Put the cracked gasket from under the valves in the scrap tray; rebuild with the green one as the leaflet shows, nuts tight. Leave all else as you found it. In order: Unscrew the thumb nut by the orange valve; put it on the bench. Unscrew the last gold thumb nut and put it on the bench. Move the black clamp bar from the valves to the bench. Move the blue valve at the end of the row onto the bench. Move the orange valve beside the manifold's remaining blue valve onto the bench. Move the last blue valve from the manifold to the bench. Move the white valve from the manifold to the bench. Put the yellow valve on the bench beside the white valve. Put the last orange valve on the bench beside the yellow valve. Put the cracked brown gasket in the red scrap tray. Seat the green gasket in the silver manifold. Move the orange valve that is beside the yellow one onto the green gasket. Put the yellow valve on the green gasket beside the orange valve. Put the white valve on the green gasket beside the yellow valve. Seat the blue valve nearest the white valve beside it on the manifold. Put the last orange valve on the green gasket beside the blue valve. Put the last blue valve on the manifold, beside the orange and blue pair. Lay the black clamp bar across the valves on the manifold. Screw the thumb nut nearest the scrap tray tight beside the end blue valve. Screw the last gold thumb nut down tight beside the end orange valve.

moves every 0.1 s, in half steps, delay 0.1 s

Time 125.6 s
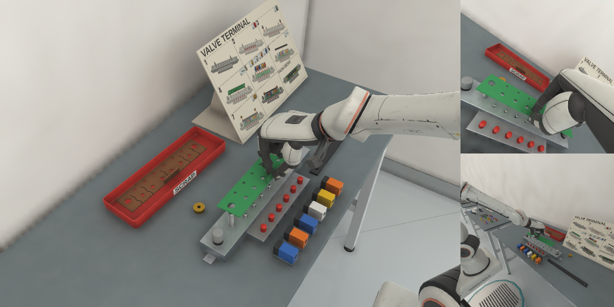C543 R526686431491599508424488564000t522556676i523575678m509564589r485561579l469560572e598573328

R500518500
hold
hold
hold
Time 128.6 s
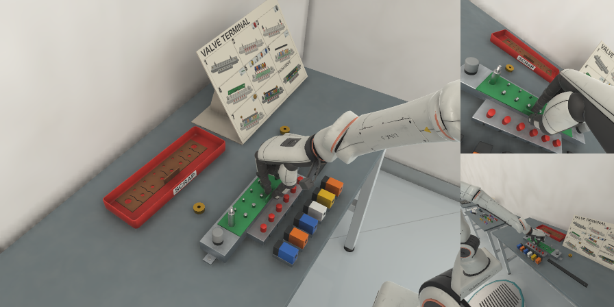C543 R526702430494600504423493564000t521554676i523576678m509564589r485561579l469560572e592573340

Rt501498500i500503500
Rt500493500i498509500m500498506r500498505l501497503
Rt500493500i499509500m500499506l500498504
Rt500496500i499506500m500498511r500497510l501497508
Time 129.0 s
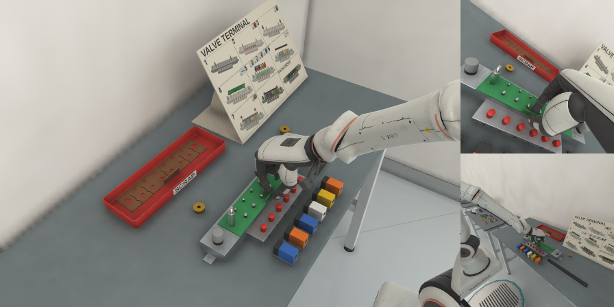C543 R526702430494600504423493564000t522551676i523580678m509564590r485561580l469559573e592573340

Rm499500506r500499506l501499505
R500488500t500500501m499501506r500500505
R500470500m500500503r500500503l501500502
R501456499m500500503r500500503l500500502
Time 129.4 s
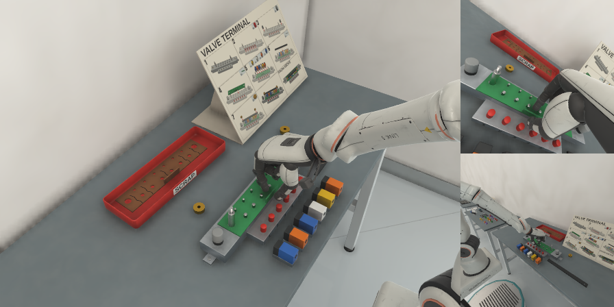C543 R526701430494600504423493564007t522547676i522586678m509562600r486558589l469556580e592573339

R501454499m500500503r500500503l500500502
R503464500499500499500m500500503r500499502l500500502
Rr500499502l501500502
R500498500
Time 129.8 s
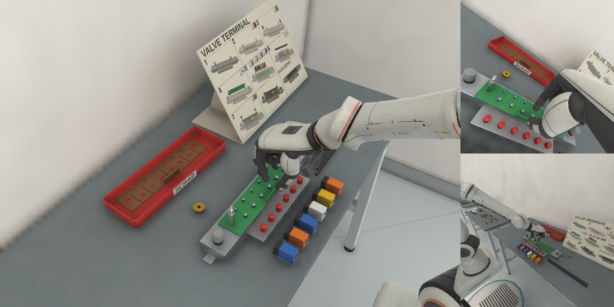C543 R526692430494600505423493564007t522546677i522586678m509562604r486558593l469556582e595573333

Rl501499501
hold
B498497500
B492488500
